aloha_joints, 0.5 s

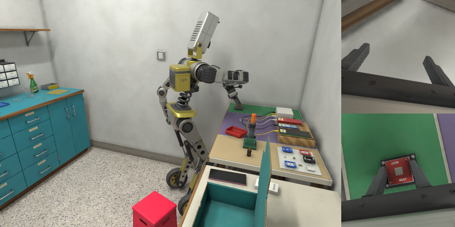R joints 82 -10 -109 73 -120 90 126, 472 48 842, 44 -33 -84, -60 -80 0, 48. L joints -40 18 -13 60 22 42 47, 126 309 542, 86 -2 -51, -37 68 -64, 110. Torso joints 405. Base. Camera -550 -1454 1412, 26 90 -35, 96 -28 0
[-0.706, 0.318, -0.221, 1.041, 0.384, 0.740, 0.812, 1.00, 1.431, -0.174, -1.904, 1.273, -2.102, 1.567, 2.206, 0.43, 0.405, 0.000, 0.000, 0.000]

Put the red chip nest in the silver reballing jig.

[-0.705, 0.317, -0.221, 1.041, 0.384, 0.740, 0.812, 1.00, 1.435, -0.173, -1.901, 1.277, -2.099, 1.571, 2.206, 0.52, 0.404, 0.000, 0.000, 0.000]
